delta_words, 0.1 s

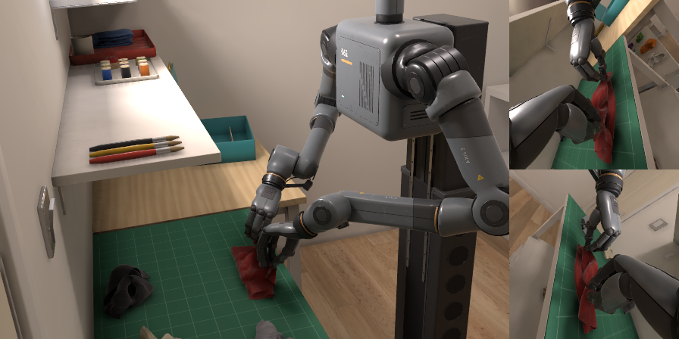R -29 740 1338, -34 93 -11, -22 -20 -96, 0, tips 17 43 121, 24 56 124, 6 55 123, -13 51 121. L 3 738 1203, -36 93 -9, 67 20 -71, 0, tips 16 -44 121, 24 -55 124, 6 -55 124, -13 -52 121. Base. Camera 1581, -2 38 93, 100 6 0

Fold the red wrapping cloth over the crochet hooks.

R right 9 down 13 away 2 tipleft 2t502512495i499490496m500496498r500500500 L right 9 down 13 away 3 tipleft 2t502488495i499509497m500504499r500499500 B500500500
